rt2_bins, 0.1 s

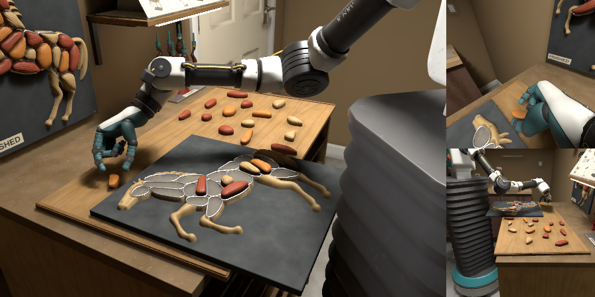R 519 -382 59, 11 63 -77, 99 -17 0, 20, tips 15 22 124, 15 72 125, 6 43 74, -10 40 66, -22 39 60. Base. Camera 419 343 471, -17 -86 -47, -98 20 -1

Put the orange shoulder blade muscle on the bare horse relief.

0 128 128 125 128 128 128 201 128 128 128 128 128 128 128 128 128 128 128 128 128 128 128 128 128 128
